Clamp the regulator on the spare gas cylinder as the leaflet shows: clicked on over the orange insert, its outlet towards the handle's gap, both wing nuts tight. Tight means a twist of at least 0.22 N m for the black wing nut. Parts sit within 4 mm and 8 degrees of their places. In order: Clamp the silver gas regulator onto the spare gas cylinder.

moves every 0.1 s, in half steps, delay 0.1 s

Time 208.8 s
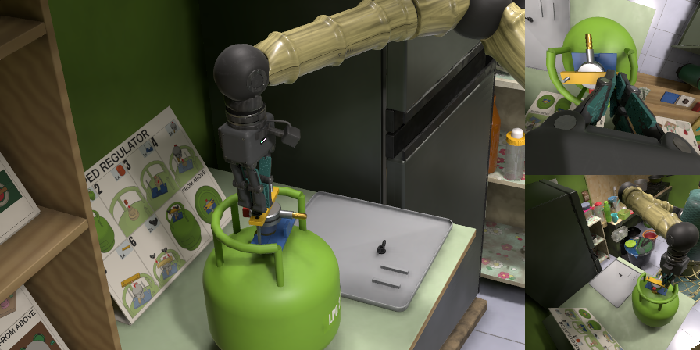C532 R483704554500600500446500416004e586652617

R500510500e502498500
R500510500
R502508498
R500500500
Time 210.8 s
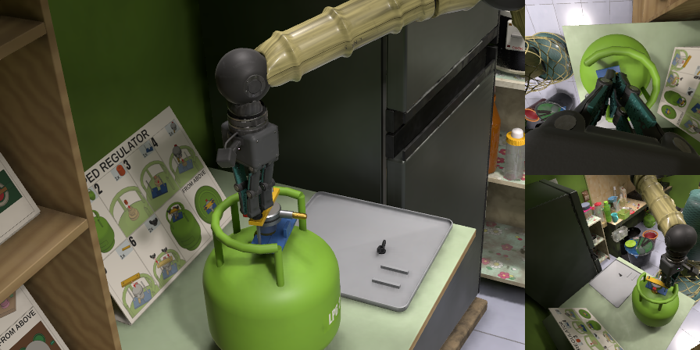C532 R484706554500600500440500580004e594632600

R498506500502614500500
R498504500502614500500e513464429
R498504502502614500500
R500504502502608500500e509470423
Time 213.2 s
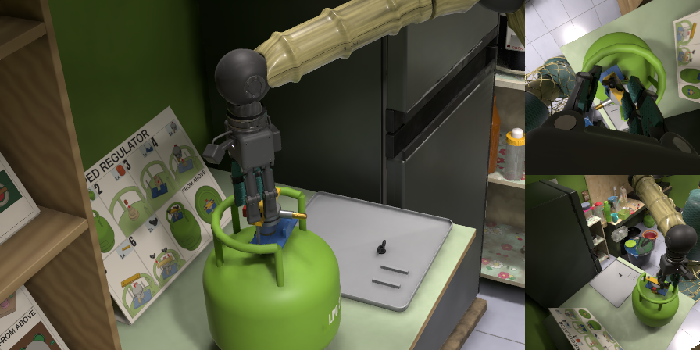C532 R483706555500600500452499588045e593634603

R500500500500390498500
R500502500498390498484
R500500500498390500500e484540533
R500500498500394500460
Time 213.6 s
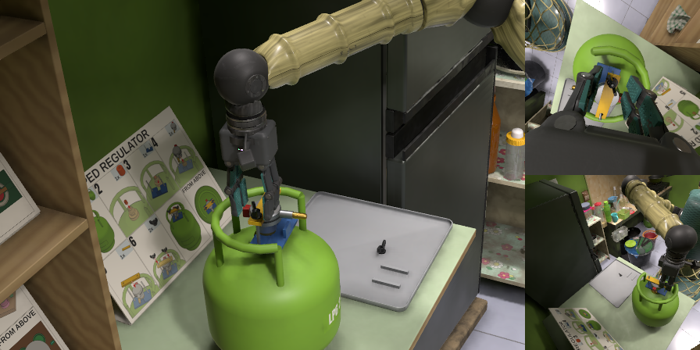C532 R483706555500600500401500512029e589646614

R502500498500426500471
hold
R500500500500496500500
hold
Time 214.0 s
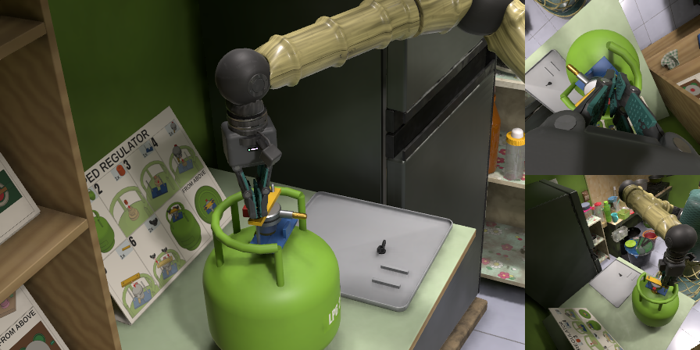C532 R483706555499600500402499479004e588649616

R500500500500532498500
R500500500500576500500
R500502500500602500500
R500502500500610500500e517456463
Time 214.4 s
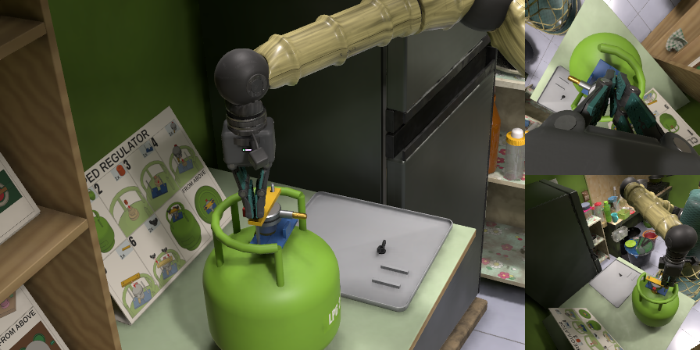C532 R483706554500600500401500516004e589647614

R500502500502612500500
R500502500502610500500
R500500500500612500500
R502500500500612500500e519454451
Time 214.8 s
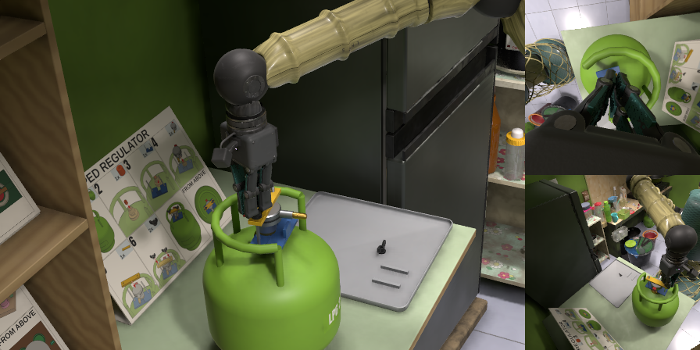C532 R483706555500600499457501590004e593635603

R502502500502610500500
R502502500502614500500
R500500500502616500500e515458433
R500500500502616498500
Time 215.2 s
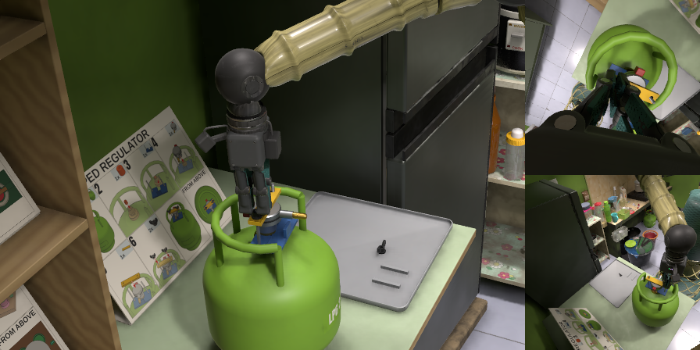C532 R483706555500600499531501595004e596628595

R500500500502618498500e511462423
R502500500502616500500
R502500500502602500539
R500500500502556500500
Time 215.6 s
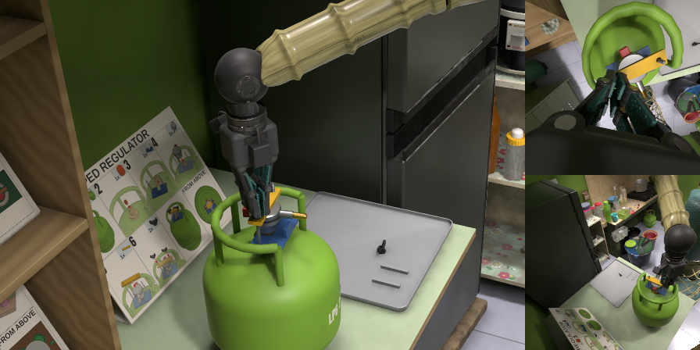C532 R483706555500600500593500536004e598620578

R498500500502516500500
hold
R502500500500500500500
hold
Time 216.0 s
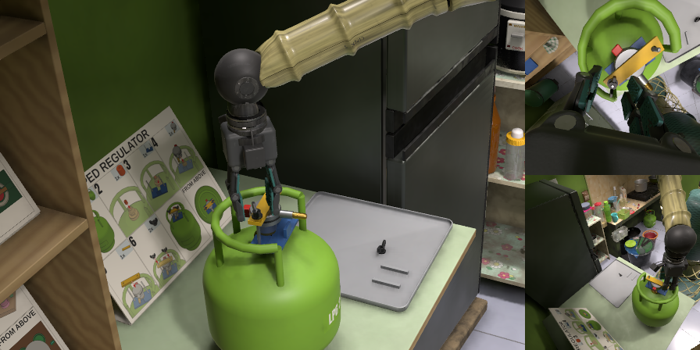C532 R483706555500600500598500521045e599618573

R500500500500484500500e500504504
R498500500500440500500
R500500498500400500500
R500500502498386500500e489530577
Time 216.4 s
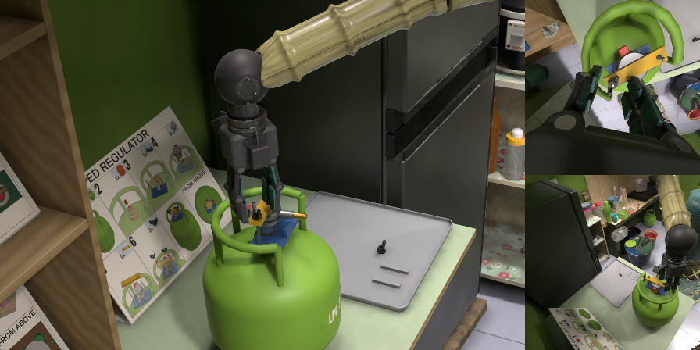C532 R483706554500600500580500559045e598621581

R500500500498384500500
R500500496500384500500
R500500498500384500500e484542563
R500500502498386500500
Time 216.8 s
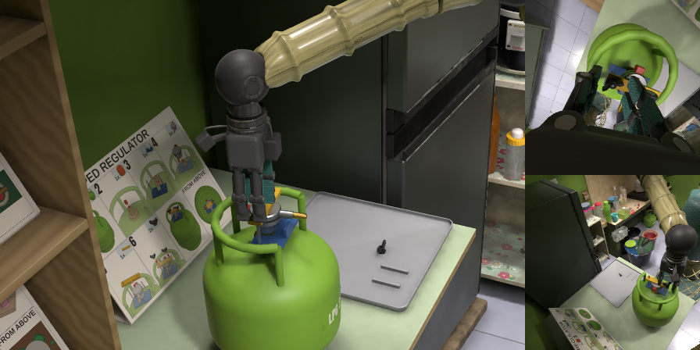C532 R483706554500600500504500600045e595629597

R500500500500388498500
R500502498500390498500e483540545
R500502498498390500500
R500500500498390500500
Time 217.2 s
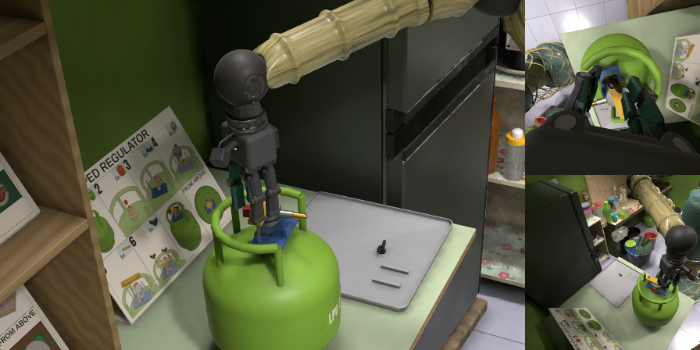C532 R483706554500600500434500575045e592637605

R500500500500390500484
R498500498500392500500e484538527
R500500496500396498460
R502500498500426498469
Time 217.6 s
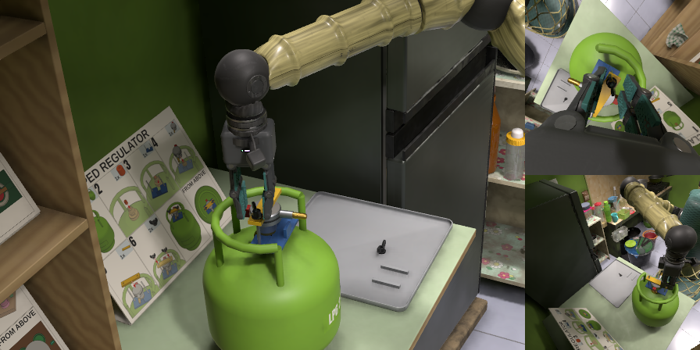C532 R483706554500600500400500501021e589646614

R500502502500470500500
hold
hold
hold
R498502502500546500500
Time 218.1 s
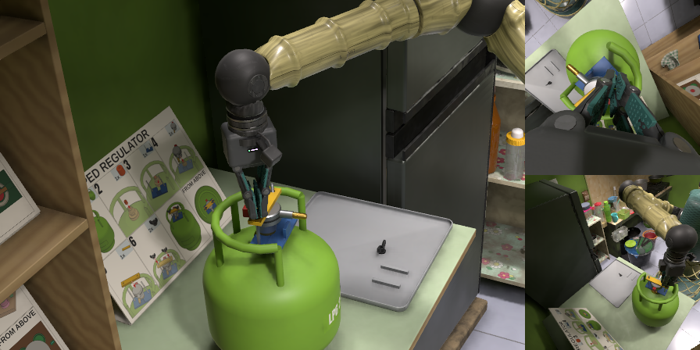C532 R483706554500600500402500478004e587650616

R498502502500592500500
R500502502500608500500
R500502502502612500500e517454461
R500502502502612500500
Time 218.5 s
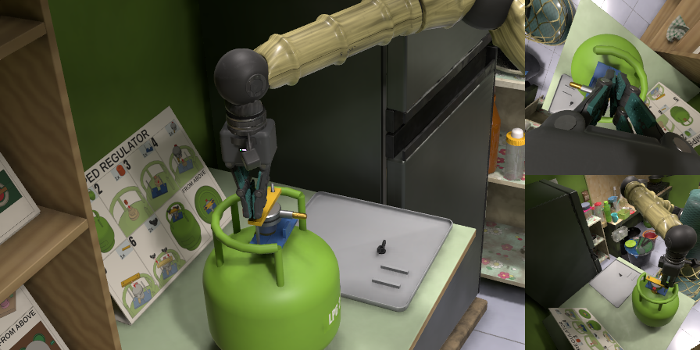C532 R483706555500600499405500532004e589645613

R500502500502612500500
R502502502502614500500e517452451
R502502502502614500500
R502502502502614500500e516456441
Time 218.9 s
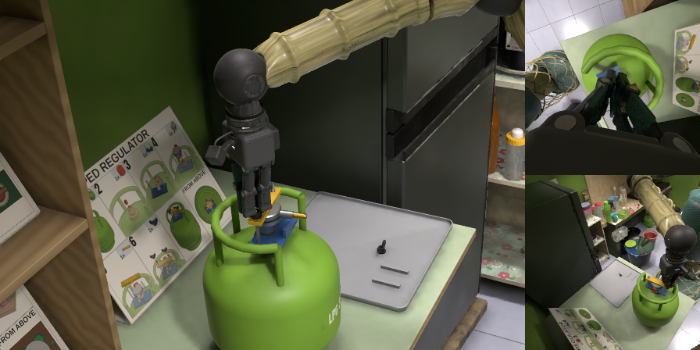C532 R483706555500600499462500592004e593635603

R500502502502616498500
R500502502502616500500
R502502500502618500500e515456425
R502502500502618500500
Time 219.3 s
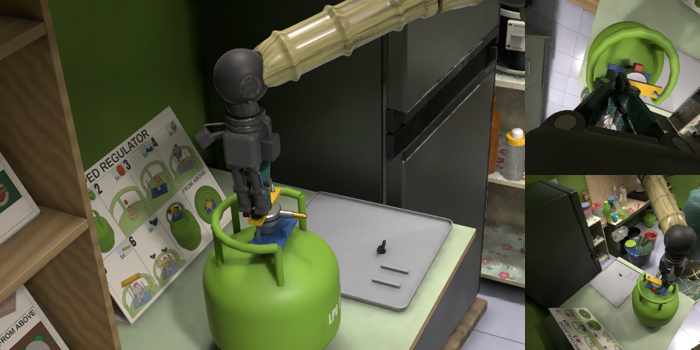C532 R483706555500600499557501582004e597623586

R500502500502616500500
R500500500502590498539
R500500500502544500500e501488462
hold
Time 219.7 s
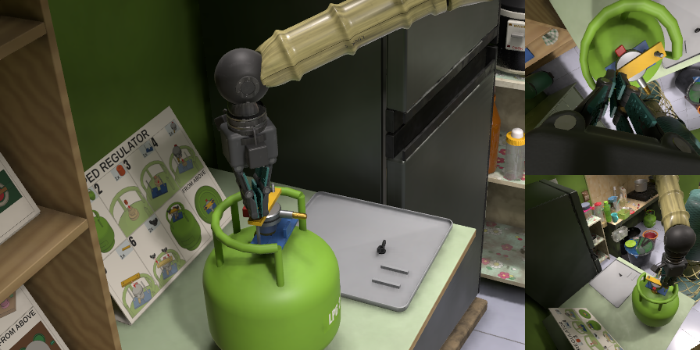C532 R483706555500600500597500523015e598619574

R502498500500500500500
hold
hold
R500500498500472500500
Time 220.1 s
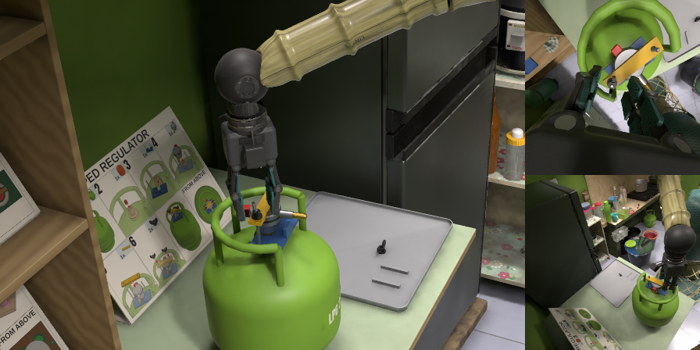C532 R483706555500600500598500521045e599618574

R500500498500426500500e493518547
R500502502500394500500
R498502502500384500500
R500500500498384500500e487536571
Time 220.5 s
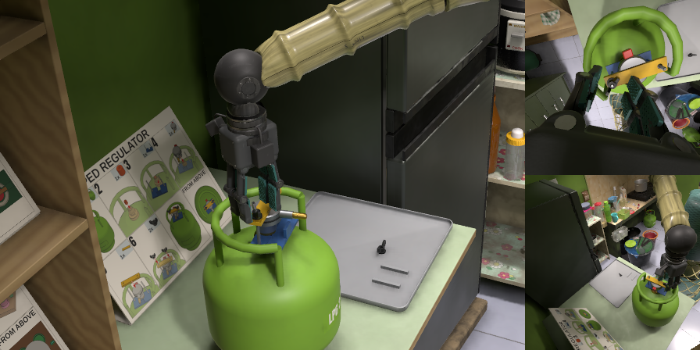C532 R483706555500600500576500565045e597622583

R500500498498384500500
R500500498500386500500
R500500500500388500500
R500500500498388498500e483542549
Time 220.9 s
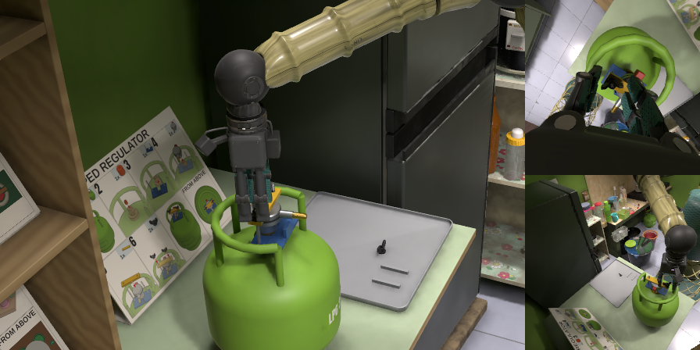C532 R483706555500600500497500600045e594631598

R500500500498390498500
R500500498500390500500
R500502498500390500500
R500502498498390500484e484542533
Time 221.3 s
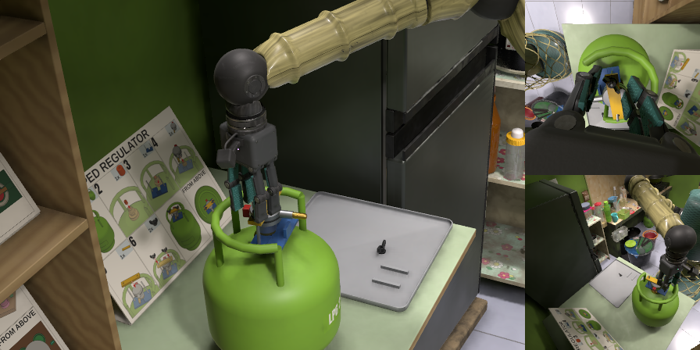C532 R483706555500600500422500563045e591640609

R500500500498392500500
R500500498500402500460
R500500500500440498471
hold
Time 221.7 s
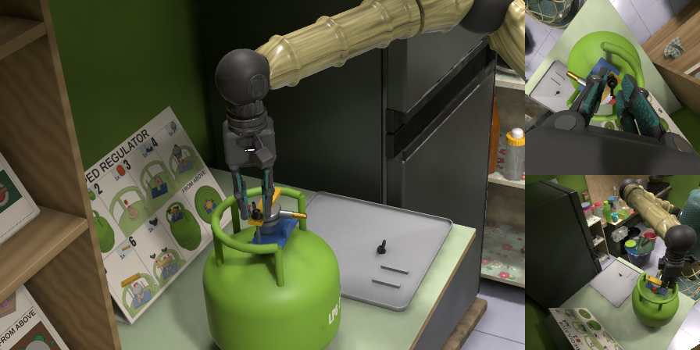C532 R483706555500600500402500482005e587650617

hold
R500500498502508500500
R500500498502546500500
R500500500500586500500
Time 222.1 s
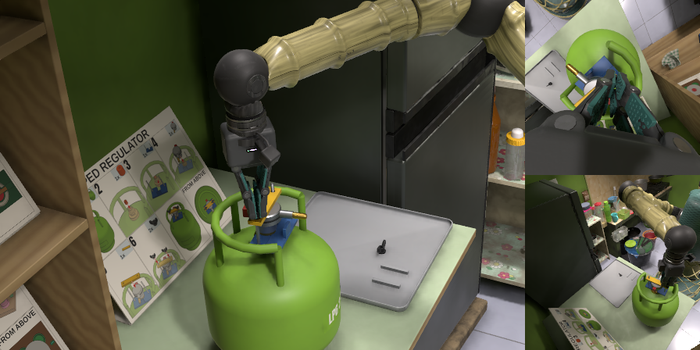C532 R483706555500600500402500481004e587650616

R500500500500604502500
R500500500502610500500e517452463
R500500498502610500500
R500500500502610500500
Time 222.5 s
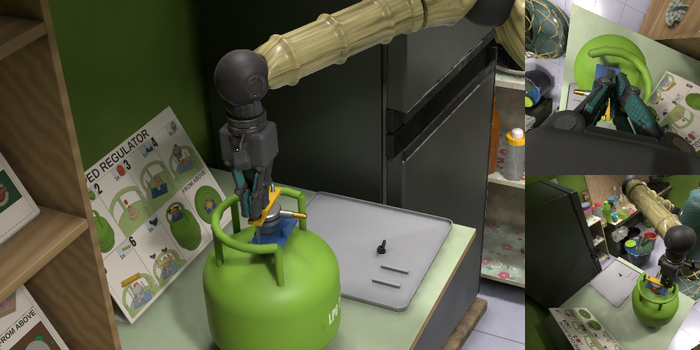C532 R483707555500600500421501561004e591640608

R500500500500612500500
R500500500502612500500e518454447
R500500500502612500500
R500500500502614500500
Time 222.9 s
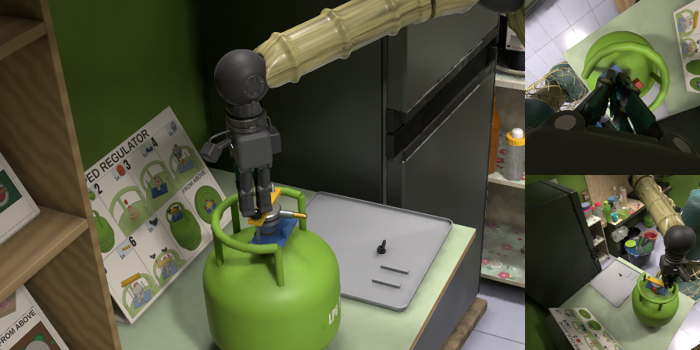C532 R483707555500600499483501599004e594633601

R500500502502616500500e513458433
R500500502502618500500
R500500500502616500500e510462421
R500500500502616500500
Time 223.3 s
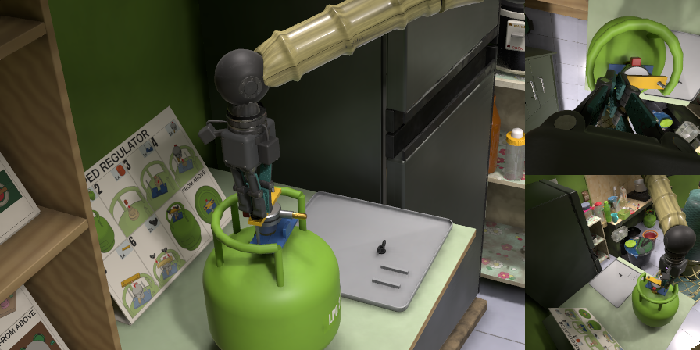C532 R483707555500600499574501567004e598622583

R500500502502590500539
R500500502502540500500
R500500502502510500500
hold
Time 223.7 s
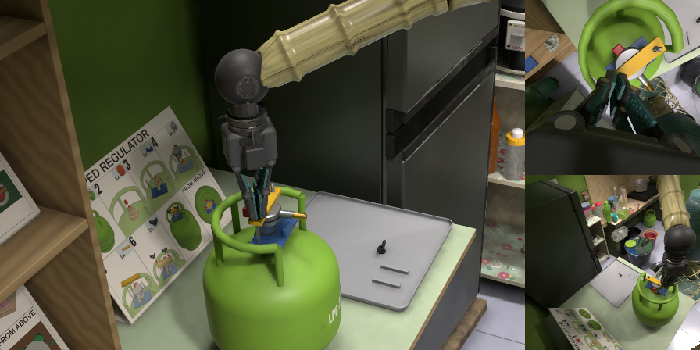C532 R483707555499600499598501521004e599619575

hold
hold
hold
hold
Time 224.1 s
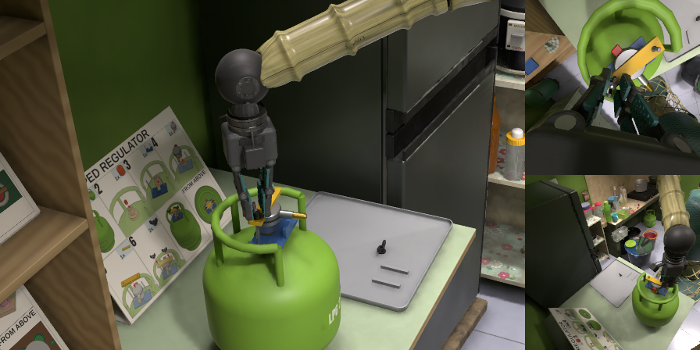C532 R483707555500600500598501521042e599619575

hold
hold
R500500500500472500500
R500500498500424500500e493518547
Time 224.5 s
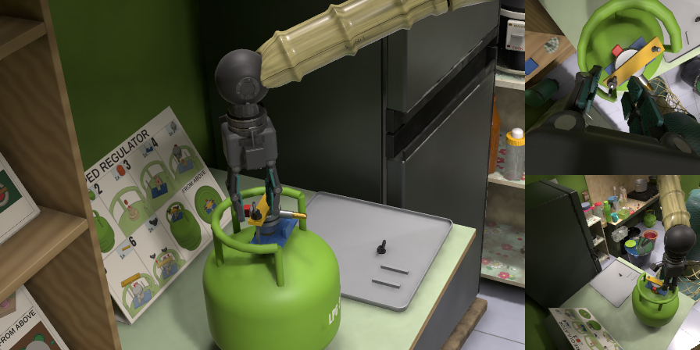C532 R483707555500600500598500521045e599619575

R500500502500394498500
R500500502500386498500
R500500500498384500500e487538571
R500500498498384500500
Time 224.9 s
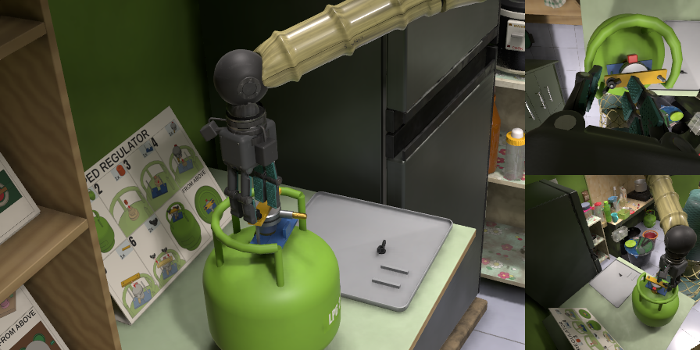C532 R483706555500600500551500586045e596626592

R500500498500384500500
R500502500500388500500
R500502500498390500500e485540549
R500500498498388498500
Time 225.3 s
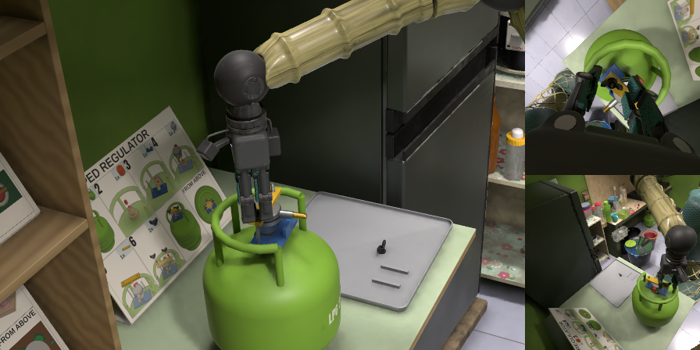C532 R483707555500600501476499597045e593634602

R500500498500390498500
R500502500500390500500
R500500500498390500484
R500498498498392498500e484540529
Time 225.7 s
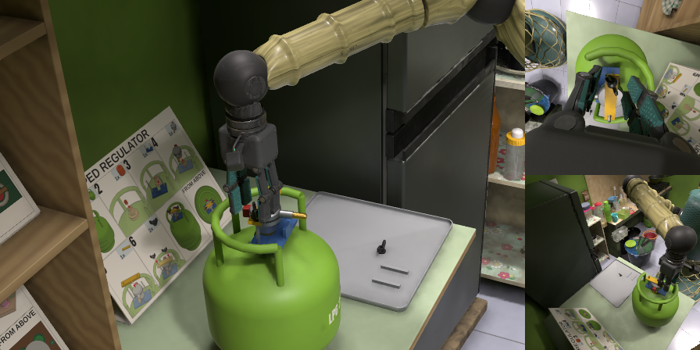C532 R483707555500600500411500546045e590643612

R500500498500402500460
R500502498500440500467
R500500500500480500500
hold
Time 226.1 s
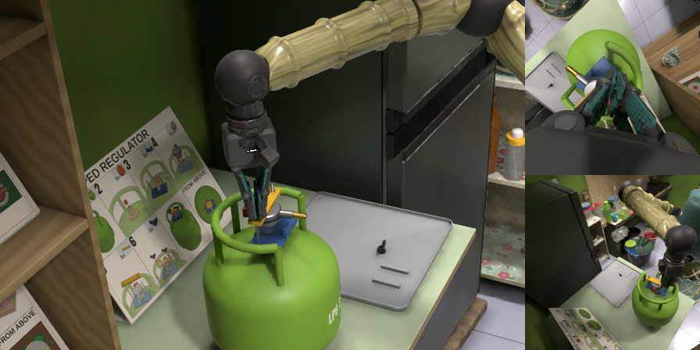C532 R483707555500600500402500480005e587651617

R500500500500508500500
R500500500500546500500
R500500500502586500500
R500500500502604500500
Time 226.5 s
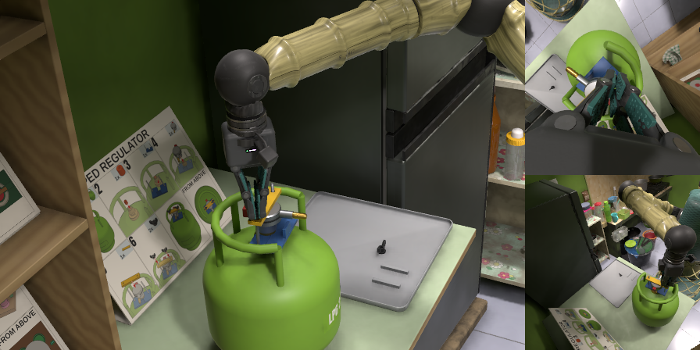C532 R483707555500600500400500502004e588647615

R500500500500610500500e517454463
R500500500500612500500
R500500500502612500500
R500500500502612500500
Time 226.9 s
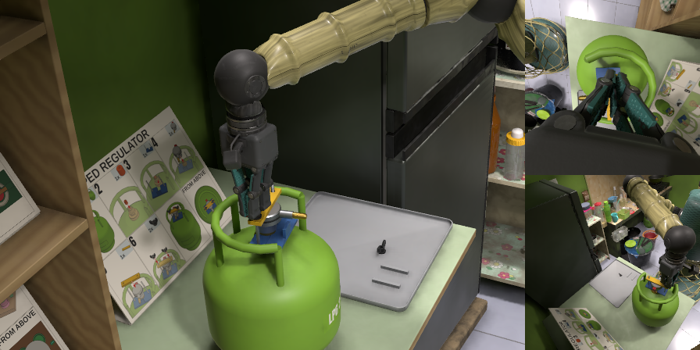C532 R483707555500600499435501576004e592638607

R500500500502612500500e516454449
R500500500502612500500
R500500500502614500500
R500500500502616498500e513458431
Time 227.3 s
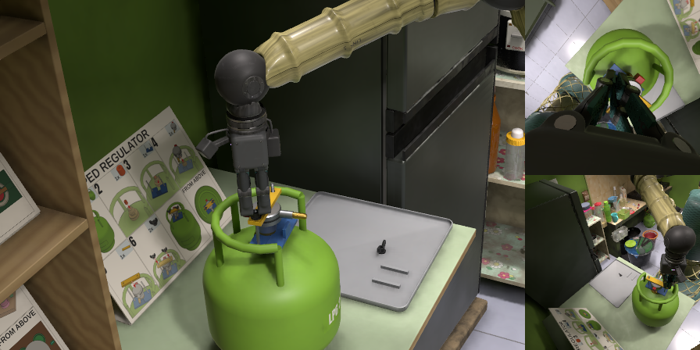C532 R483707555500600499516501599004e595628595

R500500500502616498500
R502500500502616500500
R502500500502616500500e512464419
R500500502502590500539
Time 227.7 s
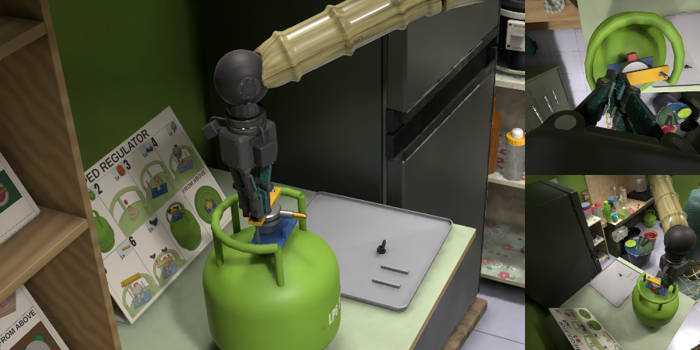C532 R483707555500600499581501559004e598622584

R500500500502542498500
R500500502
hold
hold
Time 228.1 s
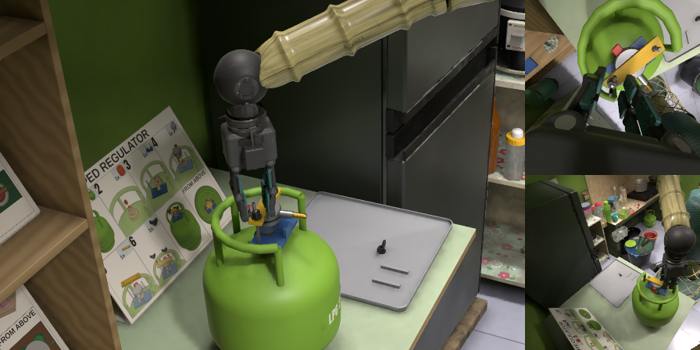C532 R483707555500600499598500521044e598619575

hold
hold
R500500500
hold
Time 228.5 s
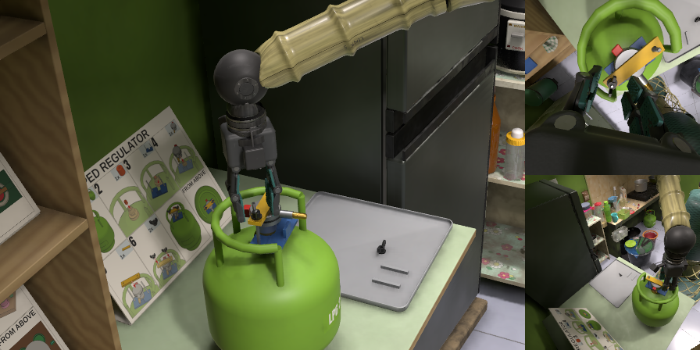C532 R483707555500600500598500522045e598619575

hold
hold
R500500498500450500500
R502500498500400500500e495524567
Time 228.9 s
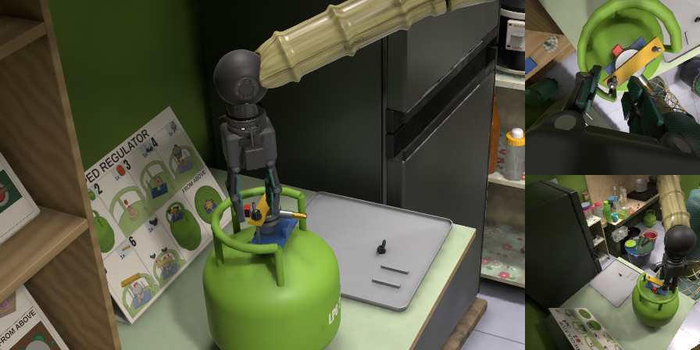C532 R483707555500600500596500527045e598620578

R500500502498386500500
R500500500498384500500
R500500498498384500500e489538567
R500500498500384500500
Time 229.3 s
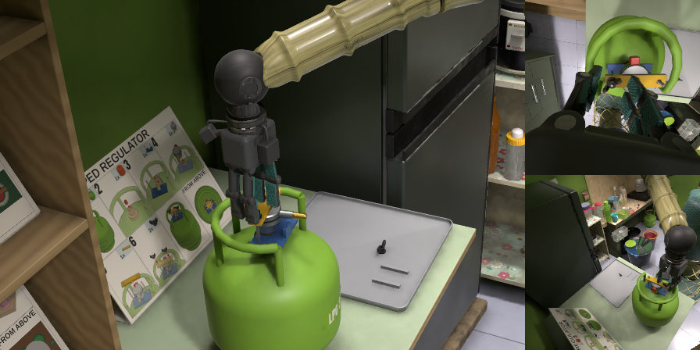C532 R483707555500600500551500586045e596626591

R500500498500386500500
R500500500498388500500
R500500502498390498500e485542547
R500500500500390500500
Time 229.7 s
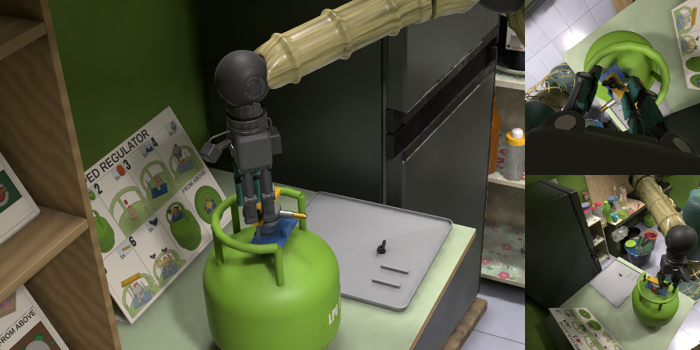C532 R483706555500600500465500594045e593635604

R500500496500388500500
R500502498500388498484
R498502500498392498500
R500500498498394500500e486538527
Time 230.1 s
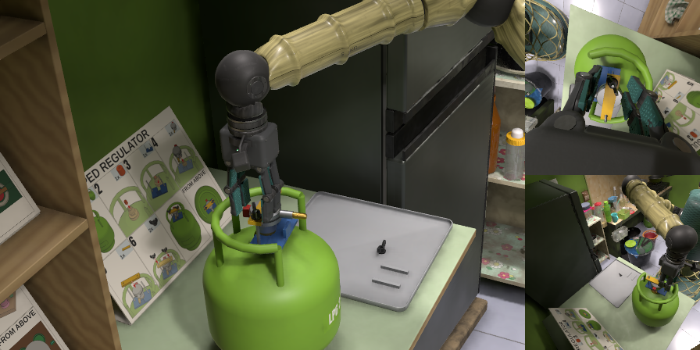C532 R483707555500600500403500525039e588648615

R500500498500418500470
R502498500500462500500
R500500500
hold
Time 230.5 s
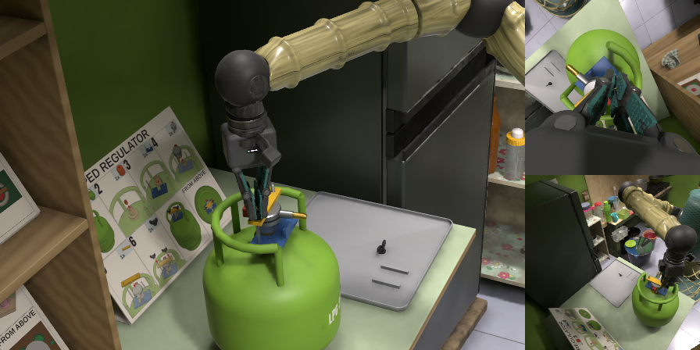C532 R483706555500600500402500479005e587651617

R500500498500524500500
R500500498500568500500
R500500500502598500500
R500500500500608500500
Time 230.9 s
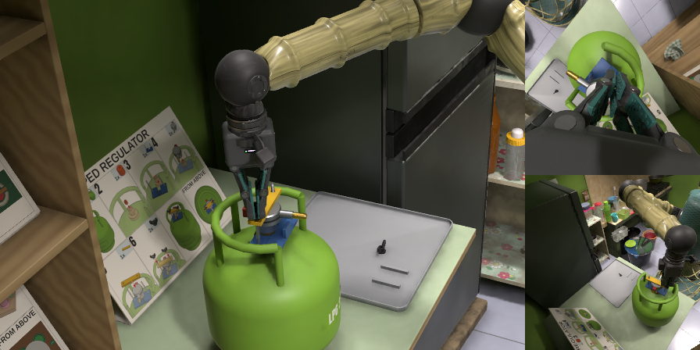C532 R483707555500600500400500502004e588649615

R500500500500610500500e518454465
R500500500502612500500
R502500500502612500500
R502500500502610500500
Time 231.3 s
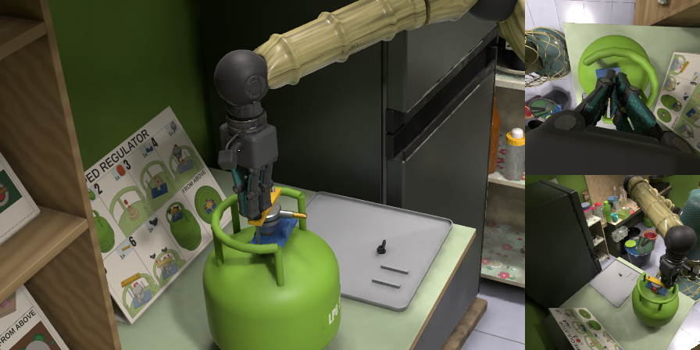C532 R483707555500600500444500583004e592637606

R500500500502612500500e516456445
R500500500502612500500
R500500500502614500500e516456437
R502500500502616500500
